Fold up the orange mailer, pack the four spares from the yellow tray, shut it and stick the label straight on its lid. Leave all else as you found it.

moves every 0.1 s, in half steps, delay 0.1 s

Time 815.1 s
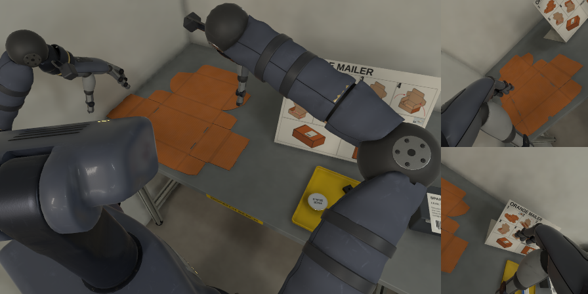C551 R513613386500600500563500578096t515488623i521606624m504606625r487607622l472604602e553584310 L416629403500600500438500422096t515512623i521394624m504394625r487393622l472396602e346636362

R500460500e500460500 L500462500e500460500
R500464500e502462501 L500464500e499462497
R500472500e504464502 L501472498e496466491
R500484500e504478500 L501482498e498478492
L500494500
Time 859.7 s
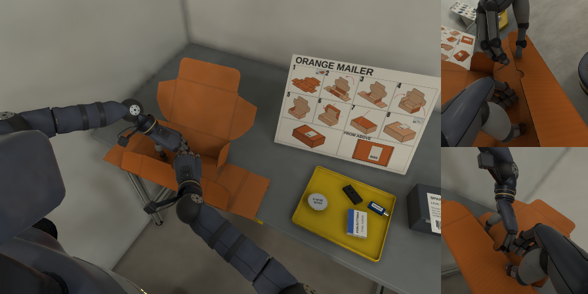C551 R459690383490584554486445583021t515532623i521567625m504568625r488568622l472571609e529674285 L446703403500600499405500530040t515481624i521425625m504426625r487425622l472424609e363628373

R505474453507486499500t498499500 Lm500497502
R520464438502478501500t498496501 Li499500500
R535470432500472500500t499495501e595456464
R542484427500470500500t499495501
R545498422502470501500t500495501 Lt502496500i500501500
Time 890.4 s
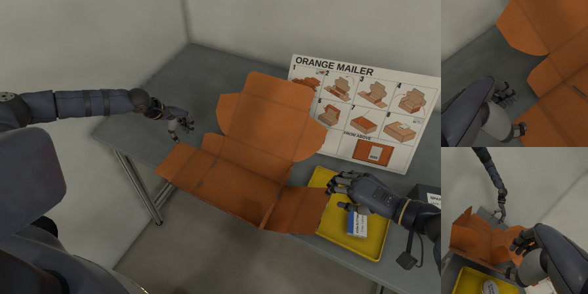C551 R560669343459582540437443553028t515525624i521568625m504569625r487569622l472570610e577625240 L455693422512597479437492422041t515481624i521425625m504425625r487424622l472422609e367617377

R424484531472500476500 L518496533484492466500t500501500i500499500m500499500r500499500l500499500
R407492545475498475500 L519498531484492466500m500499500
R401498551476498473500t500498500i500502500m500501500r500502500l500502500 L519502531485492469500
R399508554478496474500e492452598 L519504531483492468500
R404516554481498476500t500496500i500504500m500504500r500504500l500504500 L520506529483494468500
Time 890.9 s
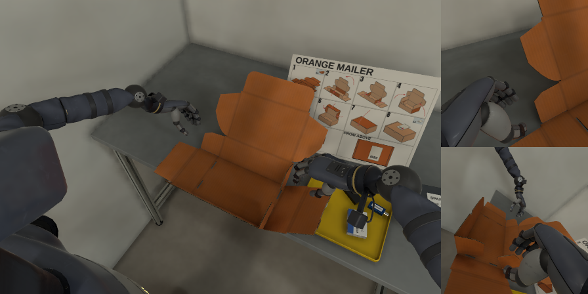C551 R540666351480596518427473563029t515525624i521569625m504569625r487569622l472571610e579615252 L461692430541585468441498419043t515482624i521424625m504424625r487424622l472421609e370627376

R408528552484500480500m500503500 L520510527483494468500e534552496
R411540549486500483500t500497500i500503500m500504500r500503500l500504500 L520512525481494469500
R422556546489500487500t500498500 L522514526481494469500
R436572538492500489500 L524514527481492469500
R458590527495500493500 L523514529481492469500
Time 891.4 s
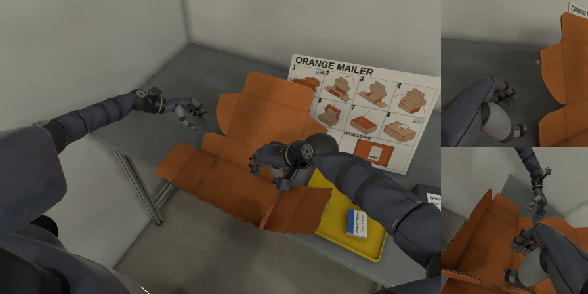C551 R517675364497600502424496565037t515521624i521573625m504574625r487574622l472576610e571607280 L468693438565563458445501416043t515482624i521424625m504424625r487423622l472421609e381641375

R478600515 L521514523483494472500
R492594507 L513510509489496483500
R497580501
R496560498 L497500501
R496542500
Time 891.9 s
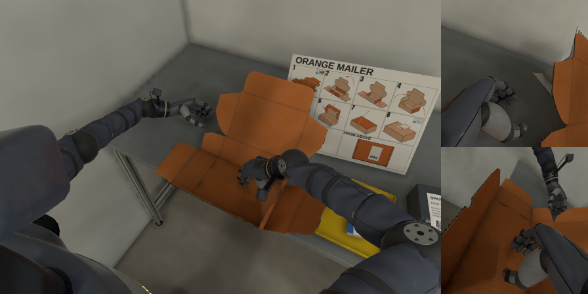C551 R511699368500600500424500565038t515520624i521573625m504574625r487574622l472576610e564619290 L473695442578543454449500414043t515482624i521424625m504424625r487423622l472421609e397648374

R499522502
hold
hold
Ri500501500 L502502501
hold
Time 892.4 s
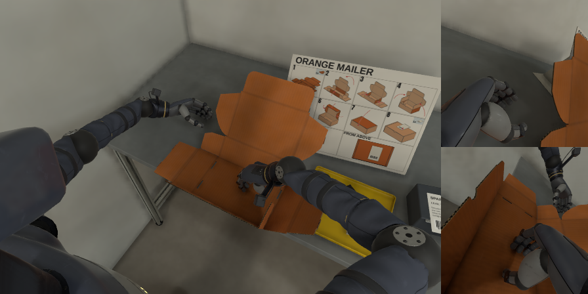C551 R511704368500600500424500565039t516519624i521573625m504574625r487574622l472576610e563622291 L472695442578544454449500414043t515482624i521424625m504424625r487423622l472421609e397648374

Ri499501501
hold
Rt499501501
R503510499 L501502503
Ri500502500 L503502504
Ri500502500
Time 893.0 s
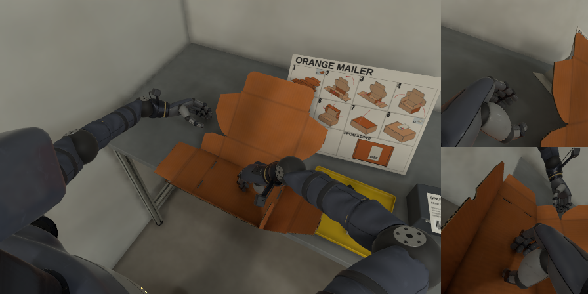C551 R511703368500600500424500565039t515520625i521573626m504574625r487574622l472576610e563622291 L472695442578544455449500414043t515482624i521424625m504424625r487423622l472421609e397648374

hold
Rt498501499
hold
R503514499
R503518499
R504520497500500500500
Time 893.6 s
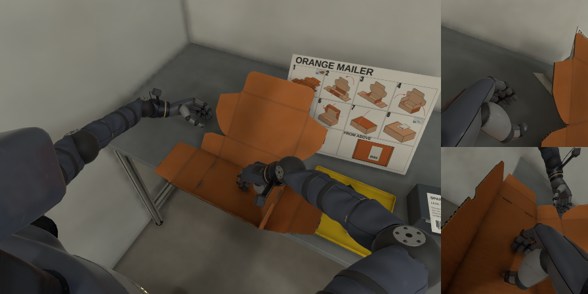C551 R511704368500600500424500565039t515519624i521574625m504574625r487574622l472576610e563622291 L473695442577544455449500414043t515482624i521424625m504424625r487423622l472421609e398648375

R504522497
hold
hold
R503524499 L515508497506500515500t500503500i500497500m500497500r500497500l500498500e477506496
Rt498502501i500502501 L529508489512500525500t500504500l500497500e461506497
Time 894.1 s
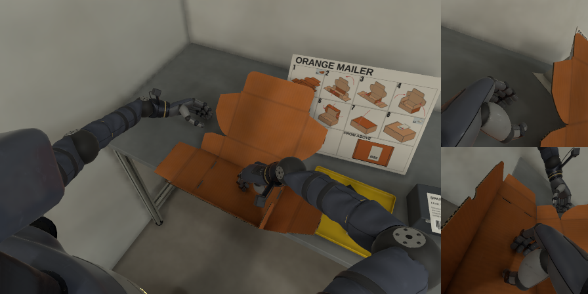C551 R511704369500600501424499565040t515519624i521573625m504574625r487574622l472576610e563622291 L473696441576547455449500414044t515483624i521423625m504423625r487423622l472421609e396648374

R504526497 L541504479513500521500t500503500
L545506468508500514500m500499500
R504526497 L530506455503500504500
Ri500503500 L504504447497500496500
Rt497502500 L488502443495500493500
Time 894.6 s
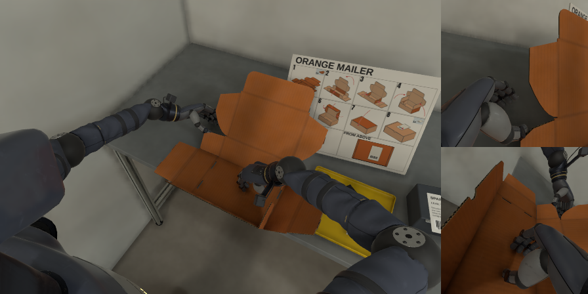C551 R511703369500600500424500565039t515519625i521573626m504574625r487574622l472576610e563622291 L480696433571557459450501414047t515483624i521421625m504421625r487421622l472419609e388649373

L490510431493502492500t499505500
Ri500504500 L504504438494500490500
L519502444494500490500t500503500e471506486
L539502453494500490500e495508493
L551502462493500492500e515516494
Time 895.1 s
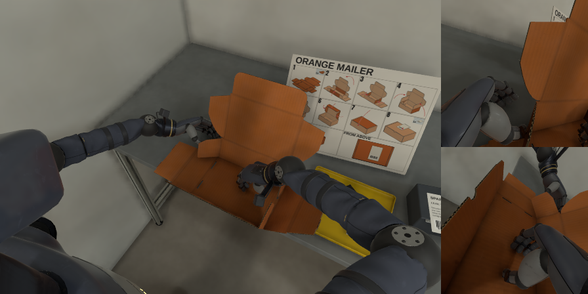C551 R511704368501600500424501565039t515520625i521574625m504574625r487574622l472576610e563622292 L481696416575550456449501414049t514485624i521421625m504421625r487421622l472418609e375651368

L561500468491500488500e528528490
Rt497502499 L564500471489500483500e535536487
L563498473488500480500t502501501
Ri501503501 L555498478488500480500i500504500m500504500r500504500l501504500
L535498485492500486500t501491500m500502500r500506500l501506500
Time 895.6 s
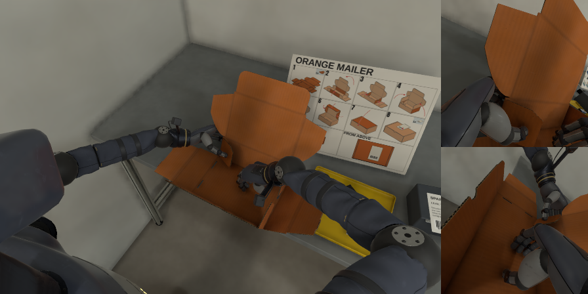C551 R511704369501600501424500565040t516519624i520574625m504573625r487574622l472576610e563622292 L495694408581535452449500414052t515488625i521421625m504421625r487421622l472419609e381659365

Rt499504500i501501501 L518500492t500489499
Rt500509499i500499500m500499500 L508500498499500497500t500487499i500503500m500501500r500504500l500503500
Rt500511499i500497500m500498500 L507500499t500490498i500505499m500504499r500504500l500504500
L504502500498500499500t501491498i500507499m500505499r500504500l500504500
L504500502t501492498i500508499m500506499r500504500l500505500
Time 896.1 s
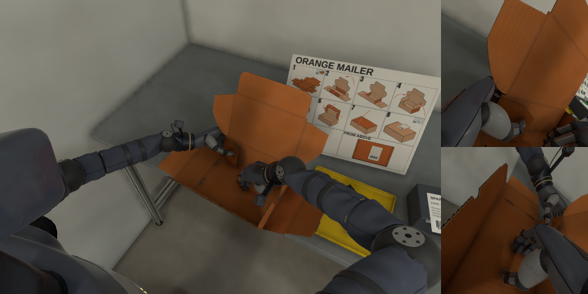C551 R511704369501600501424500565040t515518624i520573625m504572625r487574622l472576610e563622291 L498694406583528452450500414034t515476624i521428625m504426625r487428622l473426609e385663362

Rt500510499 L504500502501502498500t500492499i500507500r500503500
Rt500508499i501498500 L504500502501502498500t500492499i500505500m500504500r500503500l500503500
Rt500506500m500501500 Lt500491498i500505499m500504500r500503500l500503500
Rt500504500i501499500 L502500501500500500500t500491498i500506499m500505500r500504500l500504500
Ri501500500 L497500496t500492498i500508498m500505499r500504500l500504500
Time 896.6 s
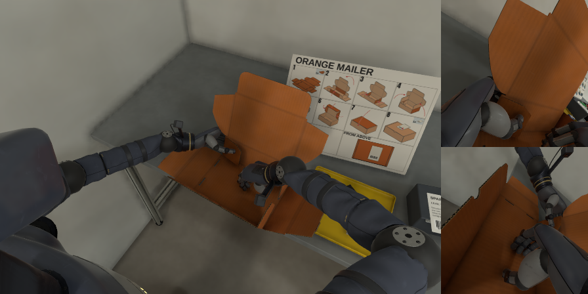C551 R511704369500600501424500565038t515519624i520573625m504572625r487574622l472576610e563622291 L498694406583525451449500414017t515466622i521436624m504433624r487434622l473432609e385664362

Rt500503500m500501500 L491502491t500495499i500505499m500503500r500502500l500502500
Rt500502500 L485502490t500501500i500501499m500499500r500499500l500499500
L482504492t500503501i500499500
Rt500502500 L472504496t500504501i500498500m500496500r500497500l500497500
Rt500503500 L464504503t500501500i500501500m500499500r500499500l500499500
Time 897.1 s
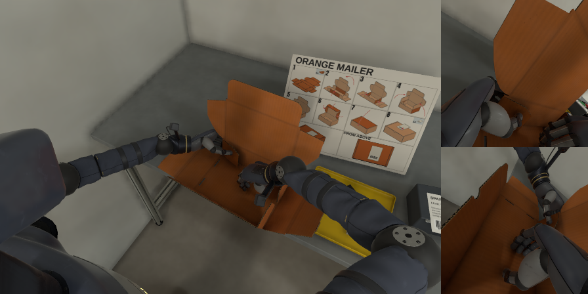C551 R511704369501600501424500565038t516520624i521573625m504573625r487574622l472576610e563622291 L494693403583526451449500414016t515465622i522434625m504434624r487435622l472433609e380664360

Rt500504500i500499500 L451504519t500501499i500501499m500498500r500498500l500498500
Rt500505500 L443502528t500503500i499500499m500497500r500497500l500497500
L438502534t500513502i499491500m500490501r500491500l500488500e476500489
L438502534t500515503i499489501r500488499e479502488
L437504531t500512502i500490501r500491499
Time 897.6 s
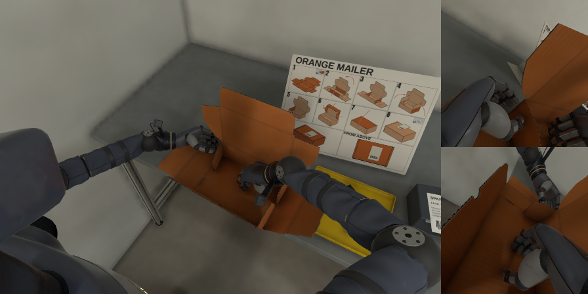C551 R511704369501600501424500565038t515520624i521573625m504573625r487574622l472576610e563622291 L481694408583526451449500414031t515473623i521429625m504427625r487428622l472425610e374664358

L440502526502502501500i500497500m500499500r500497500l500499500
Rt500504500 L446500507513508505500t500503500r500501500
L452500487526516507500t500501500i500502500r500502500
L456500476532520508500
L457498474532520508500i500499500r500502500l500501500
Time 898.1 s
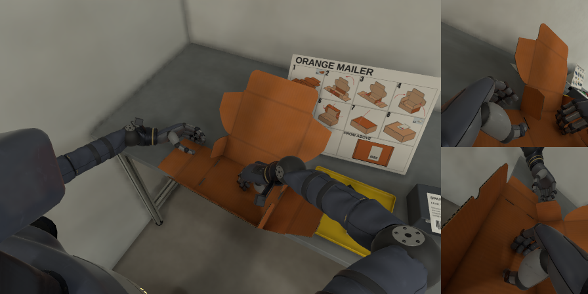C551 R511704369501600501424500565038t515520624i521573625m504573625r487574622l472576610e563622292 L465694409578535449443509418044t515482624i521424625m504424625r487423621l472421609e366662356

L458496472531520510500t500495500i500501500m500501500r500501500
L458498472531520510500t500499500m500502500r500501500l500502500
L457498474532520508500t500496500i500502500m500501500r500501500l500501500e460472494
L456498471532520508500t500501500i500502500m500501500l500501500
L456498471531520510500t500496499r500501500
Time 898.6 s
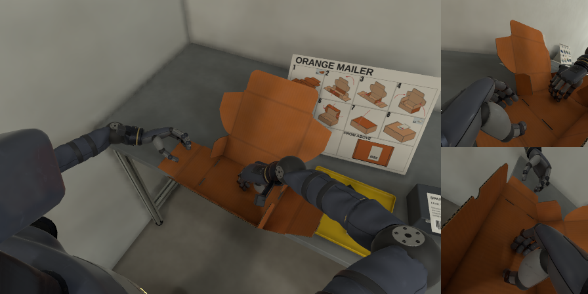C551 R511704369501600501424500565038t515520624i521573625m504573625r487574622l472576610e563622292 L453693402565557450428526435039t515479624i521425625m504425625r487424621l472423609e356656354

L458498472531520510500t500501500i500499500m500499500r500501500l500501500
L459500471533520507500t500496500i500501500m500501500
L461502467534518505500t500502500
L467504464534514500500
L471506461536512497500
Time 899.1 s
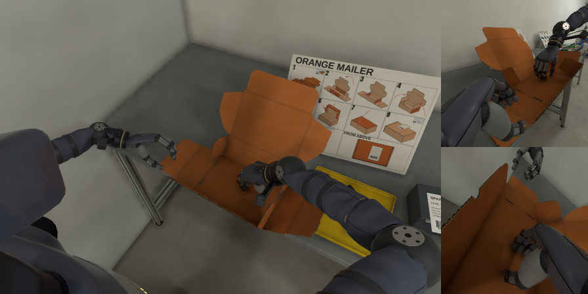C551 R511704369501600501424500565038t515520624i521573625m504573625r487574622l472576610e563622292 L441693393553575461417537458037t515478624i521427625m504426625r487426621l472424609e345649349

L475508459535510494500
L475508459535510494500
L475508459536510492500e466484458
L475510459536510492500e469490453
L477510455536510492500e476510439
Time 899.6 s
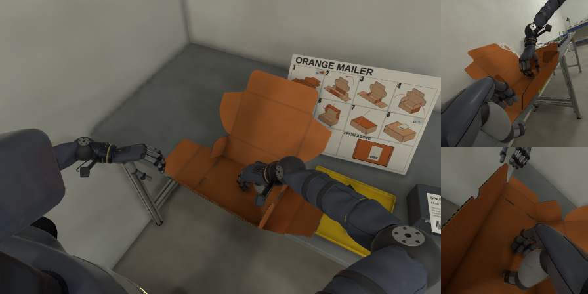C551 R511704369501600501424500565038t515520624i521573625m504573625r487574622l472576610e563622292 L434695382555581483417553482038t515480624i521427625m504426625r487426621l472424609e335644339

L481510451535510494500e481522428
L500510438527508497500e485518437
L520510431515504497500e488510452
L521506454508502498500
hold
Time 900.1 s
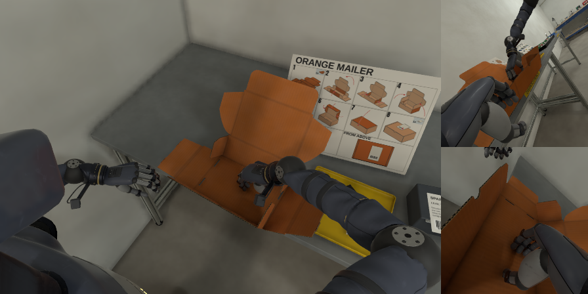C551 R511704369501600501424500565038t515520624i520573625m504573625r487574622l472576610e563622292 L433697367559581499419559500039t515480624i521427625m504426625r487426621l472424609e329647323

hold
hold
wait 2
L503504504
hold
hold
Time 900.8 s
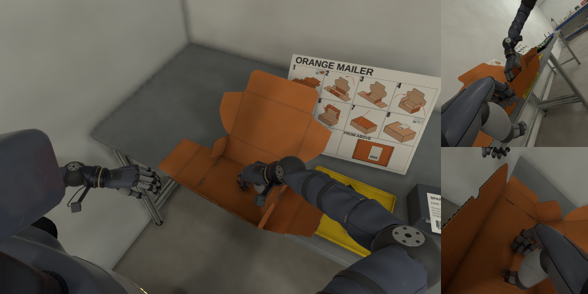C551 R511704369501600501424500565038t515520624i520573625m504573625r487574622l472576610e563622292 L433697367559581500419559501039t515480624i521427625m504426625r487426621l472424609e329648322

hold
L524504522499502502500
L548506542498502504500
L555504558499494506500
R500526496 L552502558500482509500e523496558
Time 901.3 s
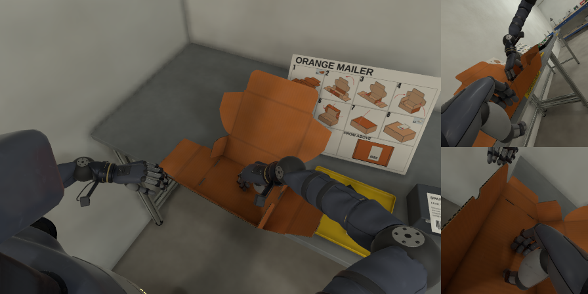C551 R511704369501600501424500565038t515520624i521573625m504573625r487574622l472576610e563622292 L439698372558582499418558501039t515480624i521427625m504426625r487426621l472424609e333650328

L550500550499472513500e515474563
L549498539498468515500e514458569
L539498524498474512500e514454562
L529496509499484506500e511466543
Rt500503500 L529494493e511522497
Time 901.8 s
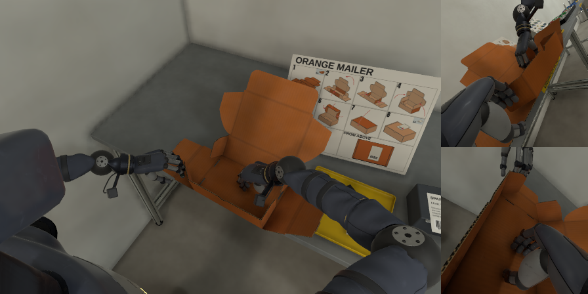C551 R511704369501600501424500565038t515520624i521573625m504573625r487574622l472576610e563622292 L451698382547588510414548482038t515480624i521427625m504427625r487426621l472424609e338644344

L522498498498490504500e514576453
L512504507498486508500m500499501e517584443
L512504507498484508500
Rt501504500 L533502486498486508500m500499501
L549502465499486506500m500499500
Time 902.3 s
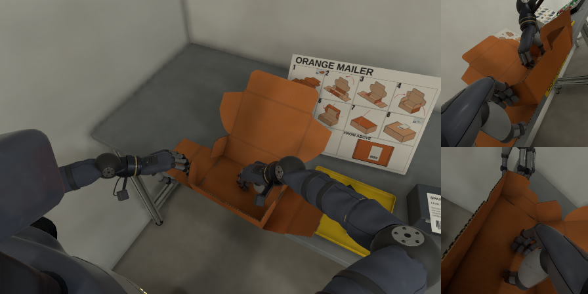C551 R511704369501600501424500565038t515519624i520573625m504573625r487574622l472576610e563622292 L455697381542590514415545472038t515480624i521428625m504427626r487426621l472424609e342657337

L560500458500490504500i501498501
L563502457
L565502461
L560502462500500500500t500497501i500504500m500505500r500504500l500503500
L540500469500494500500t500496501i500506500r500505500l500504500
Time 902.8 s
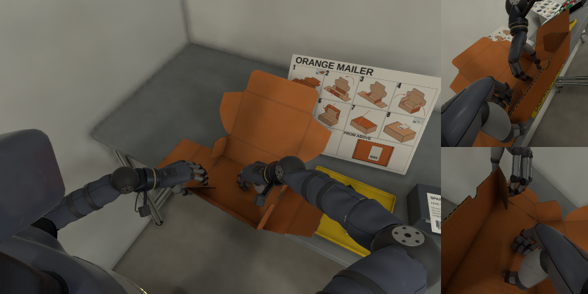C551 R511704369501600501424500565038t515519624i521573625m504573625r487574622l472576610e563622292 L470697370539591516416542467039t515480624i521426626m504426626r487426621l472424609e357676326

Rt500505500 L517498477500488500500i500502500m500509500r500508500l500508500
L504496484499484502500t500495499i500503499m500501499r500506500l500507500
L503496486499484502500t501487497i500507498m500501499
L504498493500490500500t502480494i500512497m500502498
L504500502
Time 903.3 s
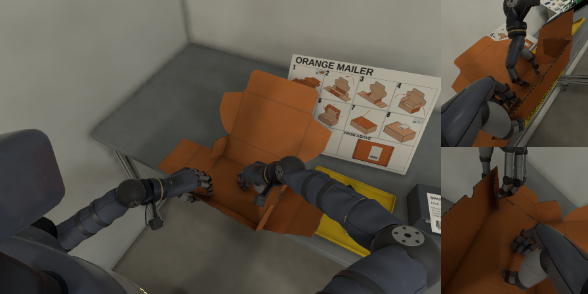C551 R511704369501600501424500565038t515520624i521573625m504573625r487574622l472576610e563622292 L473696364537591520420542458023t516471624i521434625m504432625r487435621l472433609e366684314

L502504517500504500500t500493498i500505499r500501500l500501500
Rt500504500 L501506530498510499500t499498500r500503500l500503500
L501508539499512502500t499500500i500502499r500501500l500501500
L499508543499514502500t498501500i500500499m500498500r500498500l500498500
L491508545500512500500t498502500i500498500m500497501r500496500l500496500
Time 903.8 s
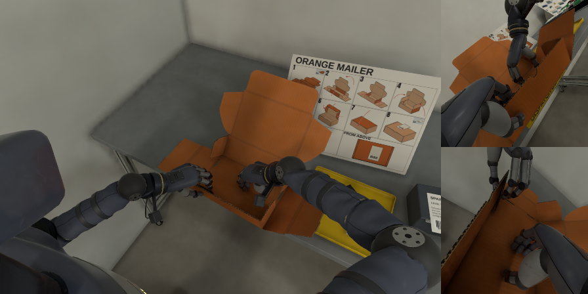C551 R511704369501600501424500565038t515520624i520573625m504573625r487574622l472576610e563622292 L474696368538591518417542462015t519466622i521437624m504435623r487437621l472435609e364682320

L478506547501512498500t497500500i500500501m500499500r500498500l500498500
L459504546502510496500t497501500i500499500m500498500r500498500l500498500
Rt501502500 L444504544502508496500t496503500i500497500m500496500r500496500l500496500
Rt501501500 L437502543501508494500t495514501i500487500m500490501r500489500l500487500e429426534
Ri501500500 L438500541502510492500t494517501i500485501m500491501r500489500e432412540
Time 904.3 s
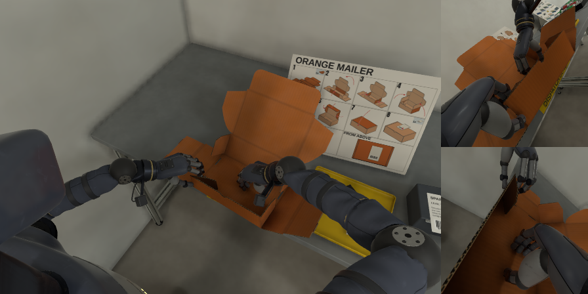C551 R511704369501600501424500565037t514521624i520573625m504573625r487574622l472576610e563622292 L465697378542590515415545471023t518470623i521433624m504430624r487431621l472429610e353670333

L449500531502510492500t498513501i500490501e442404548
L459500525502508492500t500505501i500497501m500497501e458414543
Rt501502500i500499500 L463502525502506492500i500501500e474448518
Rt501503500 L462500527502506492500e484492484
L453500531501510489500l501500500e495538447
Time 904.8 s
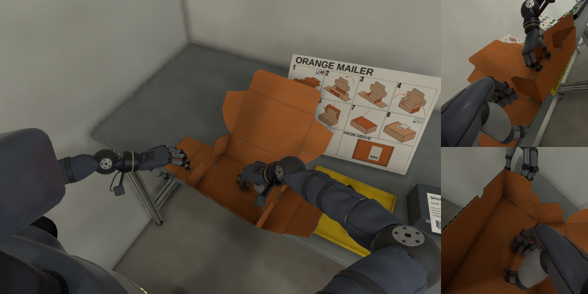C551 R511704369501600501424500565037t514521623i521573625m504573625r487574622l472576610e563622292 L452696386550586513417551478048t515484624i521422625m504422625r487421621l472419610e340650342

Rt501504500 L451496535500508491500t500499500i500501500m500501500r500501500l501501500e500536454
Rm500499500 L470492543494496506500
L492490548488486521500t500498500r500502500l500502500
L499488552486480526500t500493499i500503500m500502499
R501526494 L498488549486478526500t500499500i500501500m500501500r500502500l500503500
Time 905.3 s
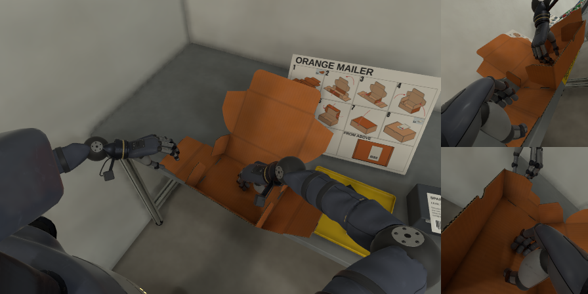C551 R511704369501600501424500565037t514521623i520573624m504573625r487574622l472576610e563622291 L444694396545589510415546474045t515483625i521423625m504423625r487423622l473420609e338647341

L497488551486478525500t500494500i500503500m500503500
L499490552486478525500t500501500i500501500m500500501r500502500
Rt501503500 L505494553486476526500t500495500i500503500m500501500
L513498555486476526500t500502500i500501500m500501500
L525502555484476525500i500499500
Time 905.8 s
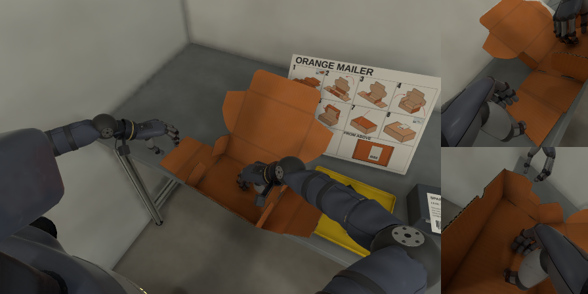C551 R511704369501600501424500565036t514521623i520573624m504572625r487574622l472576610e563622291 L443692410519598505416519450037t515478624i521427625m504425625r487425622l473423609e346642355

L535506553483476523500i500499500
L544512554483476523500
L550514555483476523500
L550514555484476521500
L541512546488480518500
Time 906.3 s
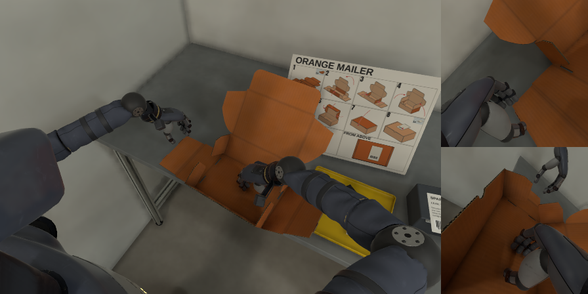C551 R511704369501600501424500565036t514521623i520573624m504572625r487574622l472576610e563622291 L452694422501600492426495433040t515480624i521426625m504426625r487425622l473423609e365649365

L523508524
L507504508498498504500
hold
hold
L512524511500504500500
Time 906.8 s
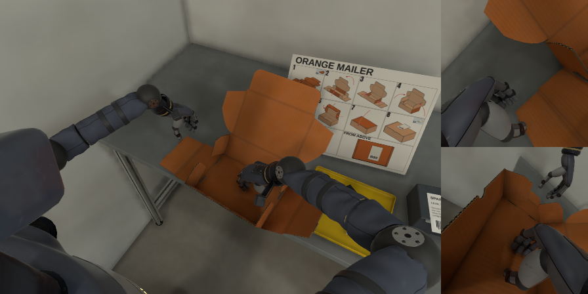C551 R511704369501600501424500565036t514521623i520573624m504572625r487574622l472576610e563622291 L456695426495599487431488428040t515480624i521426625m504426625r487425622l473423609e377650369

L520544518500506500500
R501520494 L517548514
R501516494 L505538507
R501514494 L496522495
L489508487500498500500
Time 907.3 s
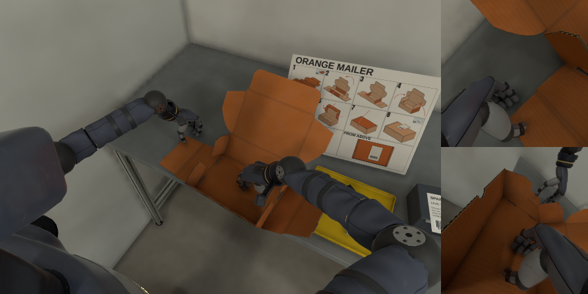C551 R511704369500600501424500565036t514522623i520574625m504572625r487574622l472576610e563622291 L459703428495599488429488430039t515480624i521426625m504426625r487425622l473423609e381653369

R499514493499498502500 L483506481500494500500
R498514492499494502500 L483506481500494500500
R498514492497492501500m500501500 L483506481499494502500e473496494
R498514492498492499500t502500501 L483506481497494501500m500499501
R498514492500494500500i500500501 L484506480497494501500
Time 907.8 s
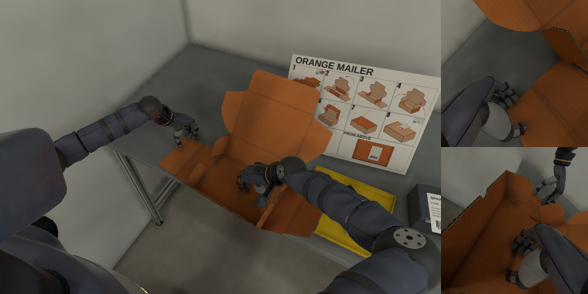C551 R511704368500600501422500562034t513523623i521573625m504572625r487574622l472576610e563623291 L455703424496599489433489427040t515480624i521425625m504426625r487425622l473423609e375653367

R498514492499494502500t502499501 L482506479497494501500
R498516492499492502500 L484506480499494502500i500502500
R499516493 L485504482
R501518494498496499500t502499500 L491486491497498501500m500501500
R501522494 L496466498
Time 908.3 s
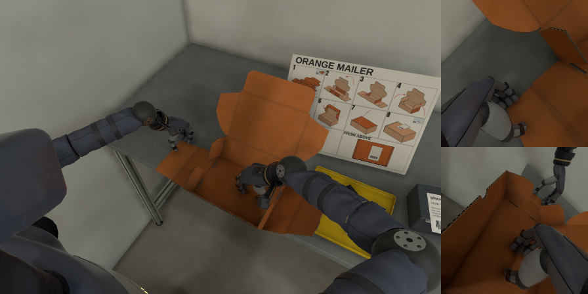C551 R510704367500600501418499558035t513522624i521572625m504573625r487574622l472576610e563624291 L451703419497599489436489424041t515480624i521425626m504424626r487425622l473423609e369653365

R503524495 L493454496502508492500i500503500m500501499
R503526495t502499501 L486454488507518483500i500501500
L477468480512522479500i500499500
L473484478513524477500i500499500
R503526495497500501500 L474496477512526475500
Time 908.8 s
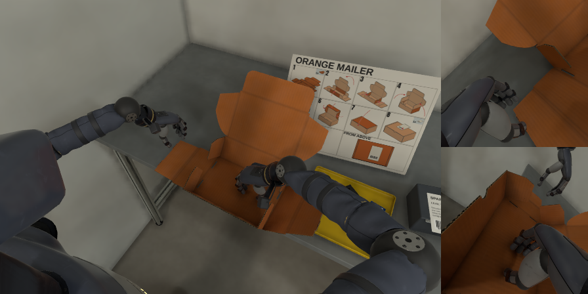C551 R510704367500600501418500557035t513522624i521571625m504573625r487574622l472576610e563624291 L447692416507600494426502432039t515480624i521426625m504426625r487425622l473423609e359648362

Ri500502500 L474500477512526475500
L475500475512526475500
L475500475512526475500
L474500477512524475500
L473502478511524476500
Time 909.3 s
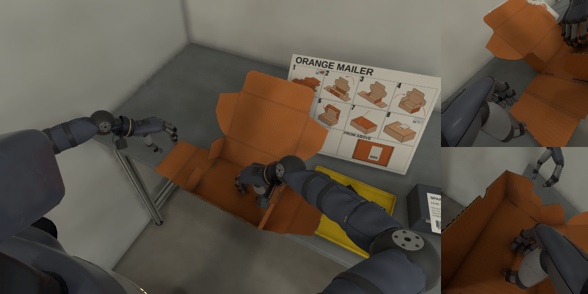C551 R510704367501600501418500557035t513522624i521572625m504573625r487574622l472576610e563624291 L440691408532595502416530455040t515480624i521426626m504426625r487425622l473423609e341640352

L473502478511526476500
L476502478512526475500
L476502478512526475500
L474502477512526475500
L474500477514526474500
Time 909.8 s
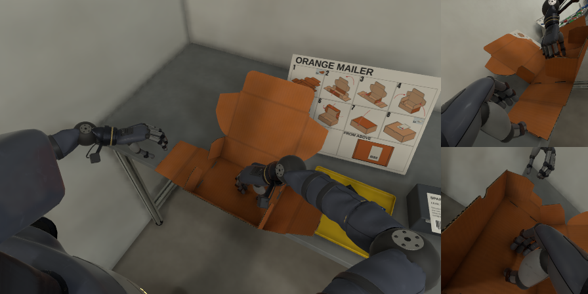C551 R510704367501600501418500557035t513522624i521572625m504573625r487574622l472576610e563624291 L434691402551586503417550477040t515480624i521426626m504426625r487425622l473423609e337645343

L476502478514526475500
L476502478512526475500
L478502479511526476500
L489502487508518486500
L499502497
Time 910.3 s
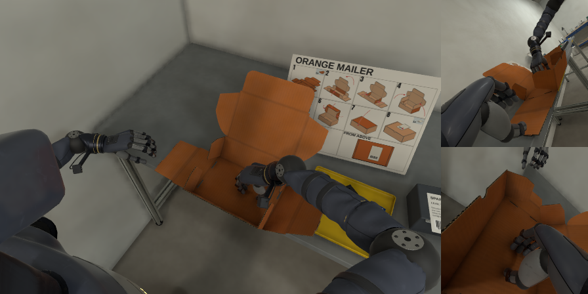C551 R510704367501600501418500557035t513522624i521572625m504573625r487574622l472576610e563624291 L427690396569572499428569501040t515480624i521426626m504426625r487425622l473423609e340657333

hold
hold
L504524509498510495500
L504544514497518489500
L508554514498520487500
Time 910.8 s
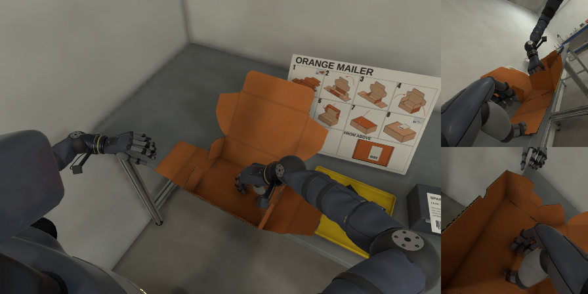C551 R510704367501600501418500557035t513522624i521572625m504573625r487574622l472576610e563624291 L427693396572570495431572506040t515480624i521426626m504426625r487425622l473423609e343660334

L510552510499518490500
L511546504499512493500
L513536501499508497500
L522522494e513506505
L532508488e502502496
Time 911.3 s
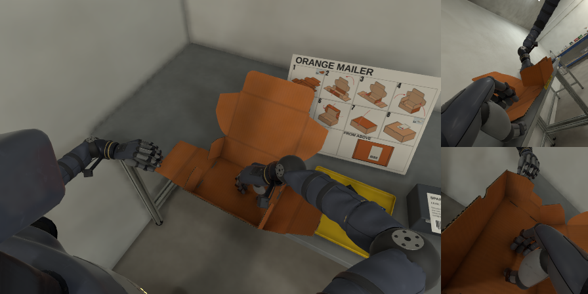C551 R510704367501600501418500557035t514522624i521572625m504573625r487574622l472576610e563624291 L430704396575564485437577513040t515480624i521426626m504426625r487425622l473423609e356668341

L534500484
L534498484
L523484492
L512466502
L517446511502504505500
